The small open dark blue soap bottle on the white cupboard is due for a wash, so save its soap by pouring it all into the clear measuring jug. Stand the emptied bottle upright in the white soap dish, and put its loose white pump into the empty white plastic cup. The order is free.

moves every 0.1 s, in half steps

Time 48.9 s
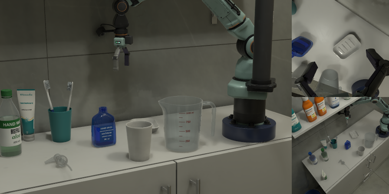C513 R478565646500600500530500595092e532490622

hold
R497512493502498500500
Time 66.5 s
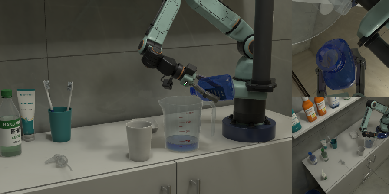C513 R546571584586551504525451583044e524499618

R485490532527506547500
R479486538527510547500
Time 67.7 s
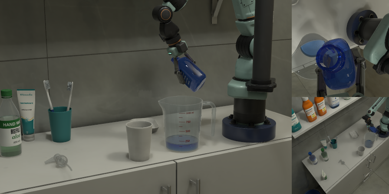C513 R528564610537591518578459547044e559476618

R437510572530520539500
R435518572532520540500
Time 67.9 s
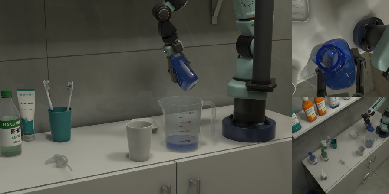C513 R523565616528593523585465539044e560475618

R433528571535518538500e475512472
R431536571537516537500
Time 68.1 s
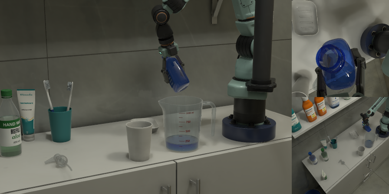C513 R518567621520593530590470532044e559476617

R429544571537514537500
R430550569539512537500
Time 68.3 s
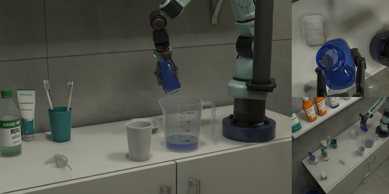C513 R513570627513591539594476526044e556478614

R430556569539512535500
R430562567541512536500
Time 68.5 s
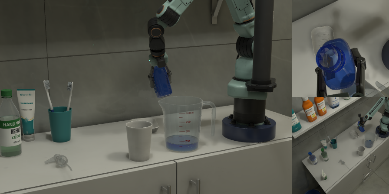C513 R508574632506587548596482520044e551480611

R432570567539510535500
R435578564540508533500
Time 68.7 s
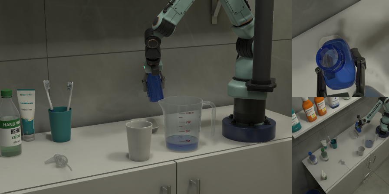C513 R502580638500582558598489516044e545485607

R445584556534506530500
R456582544527506524500
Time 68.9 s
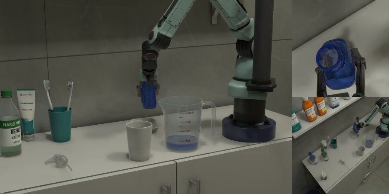C513 R498586642495575566599495513044e538491603

R471562529517504516500
hold
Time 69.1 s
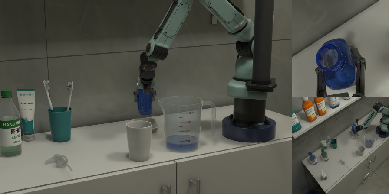C513 R496591645492572569599499512044e533497600

hold
hold
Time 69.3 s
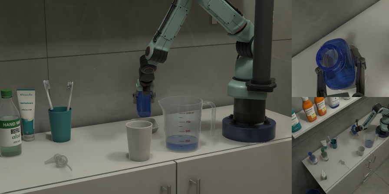C513 R495592645492571570599500512044e531499600

hold
hold
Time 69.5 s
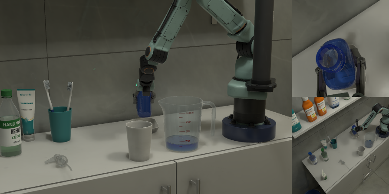C513 R495592645492571570599500512044e531499600

hold
hold
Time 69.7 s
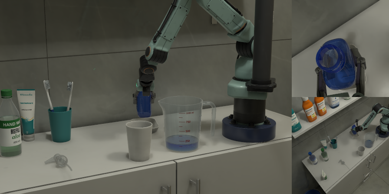C513 R495592645492571570599500512044e531499600

hold
hold
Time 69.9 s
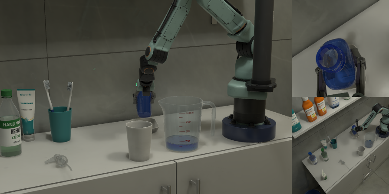C513 R495592645492571570599500511044e531499600

hold
hold
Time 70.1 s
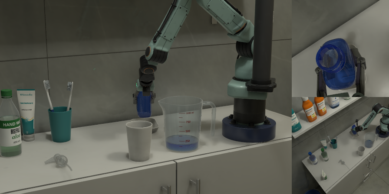C513 R495592645492571570599500511044e531499600

hold
hold
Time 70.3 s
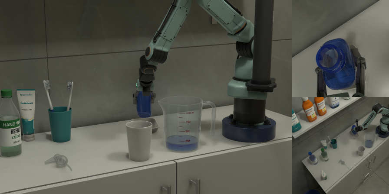C513 R495592645492571570599500512044e531499600

hold
R500516500
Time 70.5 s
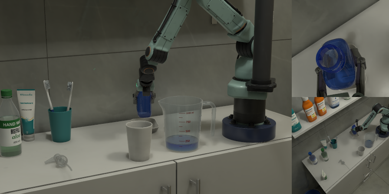C513 R495592645492571570599500511044e531499600

R500532500
R500546500
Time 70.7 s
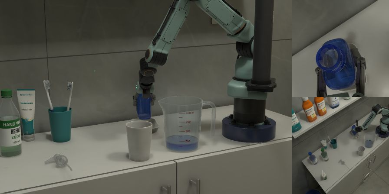C513 R495595645492571570599500511044e530500599

R500550500
R500546500
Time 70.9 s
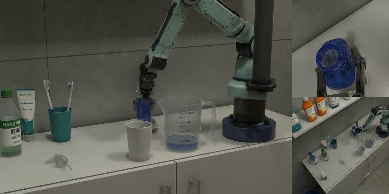C513 R495599645492571570599500511044e528503599

R500538500
R500524500
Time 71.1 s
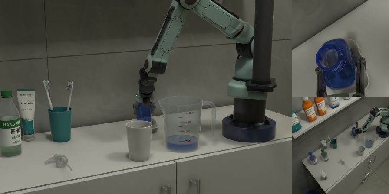C513 R495601645492571570599500511044e526506598

R500512500500498500532
R500504500
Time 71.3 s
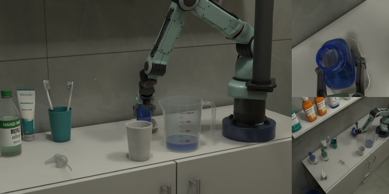C513 R495602645492571570599500512045e526507598

hold
hold
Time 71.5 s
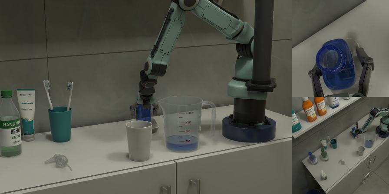C513 R495602645492571570599500512072e526507598

hold
hold
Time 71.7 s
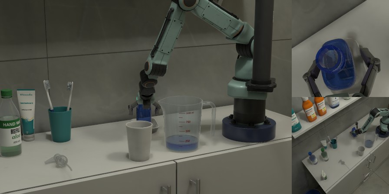C513 R495602645491571570599500512076e526507598

hold
hold
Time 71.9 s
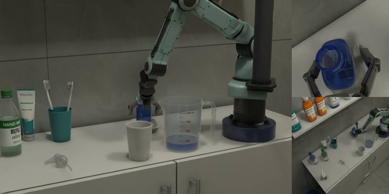C513 R495602645491571570599500512076e526507598

R503498478492500498500
R506496454484500499500
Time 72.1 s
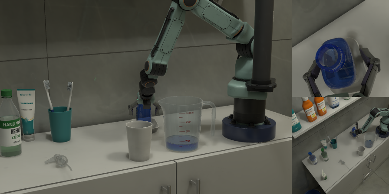C513 R496602644492572568599500512076e526507598

R503492421472500496500
R494490398462498494497
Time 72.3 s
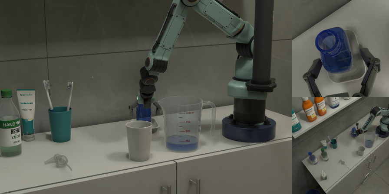C513 R496602638492577563599500512076e527504598

R473486381457496491500
R449484376455494490493
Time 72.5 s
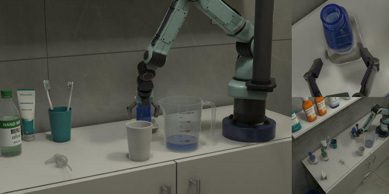C513 R494601628494584553599499513071e529501600

R430480378453492492500
R417478382452490494495
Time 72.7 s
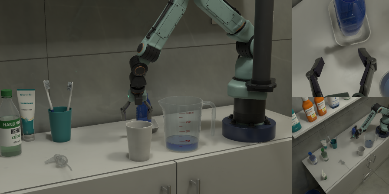C513 R488600619495590542599499515067e530499602

R410476386452488496500
R403476391453488498495
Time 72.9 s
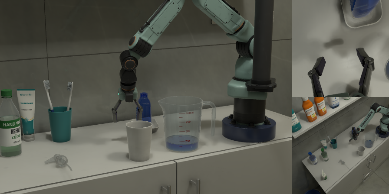C513 R481598610495595530598500519062e529499604

R403476393453490498500
R402476395451490500495
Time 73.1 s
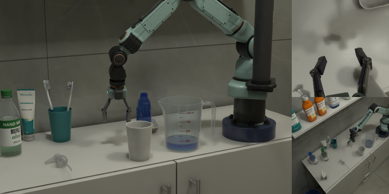C513 R473596602494598518598502521057e526501606

R402476397451490501500
R403478399450490503494
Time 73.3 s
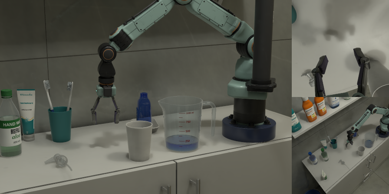C513 R466594594494600505597505523052e523504608

R407482402450492505500
R410488405449492507497
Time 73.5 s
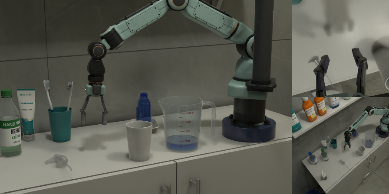C513 R459593586493599491596509525046e519509610

R416496406449494509500
R422506409451496510500
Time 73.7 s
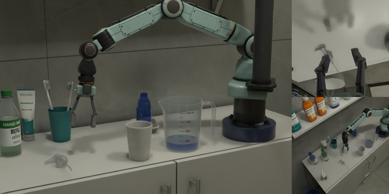C513 R452592579491597478596515525046e515515612

R434520418457498509500
R447530433466498507500
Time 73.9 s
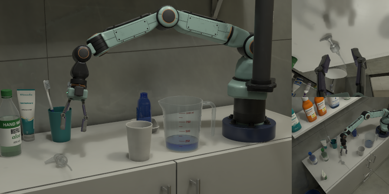C513 R447593572489594467595520524046e512522613

R467528456478500505500
hold
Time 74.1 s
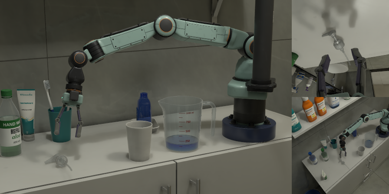C513 R444596569488592462595522523046e510529613

R492508490
R497504495498500502500
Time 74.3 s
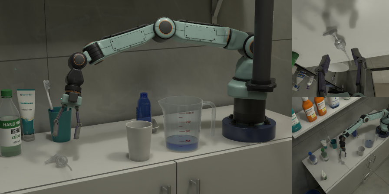C513 R443596568487591461595523522046e510531613

hold
hold
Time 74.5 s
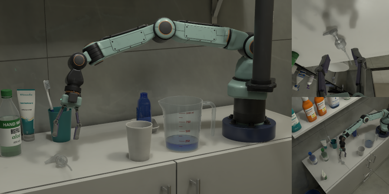C513 R443596568487591460595524522046e510531613

R498516491498498500500
R495534485498498502500
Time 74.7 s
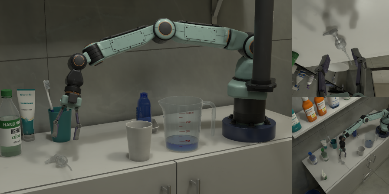C513 R443597567487591460595524522045e510532613

R493554476495498503500
R492564472
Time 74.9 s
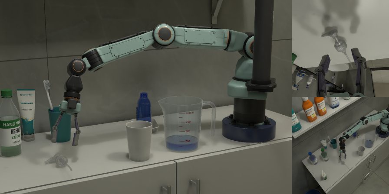C513 R443602566486590459594525523046e510536611

R492560472497500503500
R493552476497500503500
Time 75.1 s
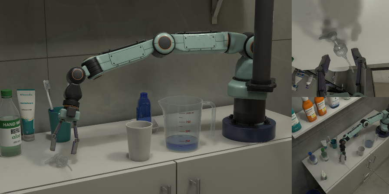C513 R442606563486590458594526523046e510542609

R494540482497500505500
R495532487
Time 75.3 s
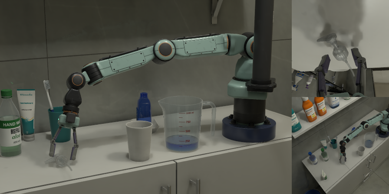C513 R441610562485589457594527522046e510547608

hold
R499510496
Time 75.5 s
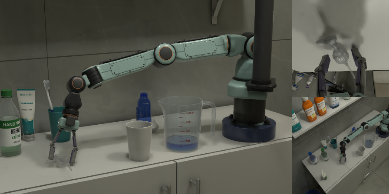C513 R441611561484589457593528522046e510549607

hold
R500502498500500500483
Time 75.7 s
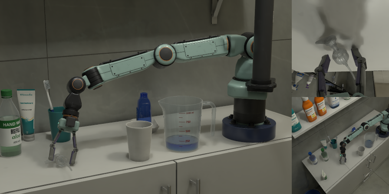C513 R441611561484589457593528522046e510550607

hold
hold
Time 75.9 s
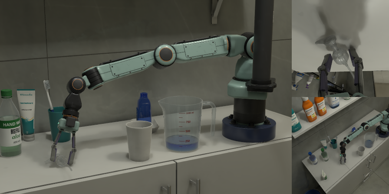C513 R441611561484589457593528522032e510550607

hold
hold
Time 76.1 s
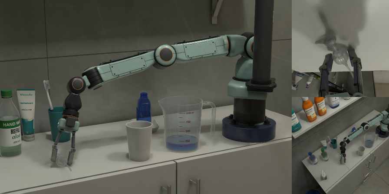C513 R441611561484589457593528522032e510550607

hold
R498478500499500506495
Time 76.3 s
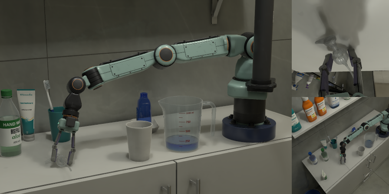C513 R441611561484589457593528522032e510550607

R500456500495498511500
R502434502491488521500
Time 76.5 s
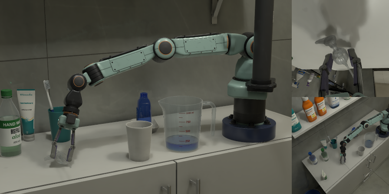C513 R441608561481588456592531523032e510545608

R507428506490480526500
R513430507489472530500e507398534
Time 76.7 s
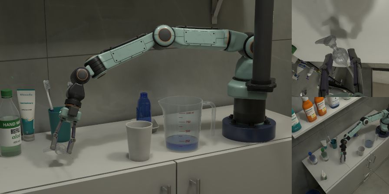C513 R441602561477585452588539527032e510536611

R516434510489466532500e510412531
R519440508489464532500
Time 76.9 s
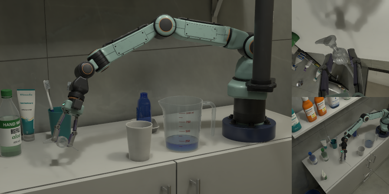C513 R443597562474581448582547533032e510529614

R520444511489462532500
R523448509489462532500
